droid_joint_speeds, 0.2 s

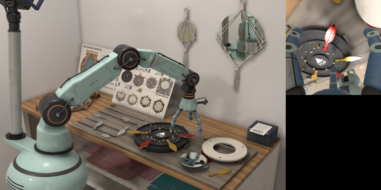R joints 27 48 65 4 60 130, 549 -288 110, -1 0 -100, -93 -36 1, 142, tips 0 -79 147, 69 39 147, -69 40 147. Torso joints 259. Base. Camera -853 -1163 950, 71 59 -38, 63 -77 -2

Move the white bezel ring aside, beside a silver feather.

[0.14, 0.04, -0.06, 0.01, 0.03, 0.01, 0.14, 0.000, 0.000, 0.000, 0.000, 0.000, 0.000, 0.000, 0.000, 0.000, 0.000, 0.000, 0.000, 0.00]
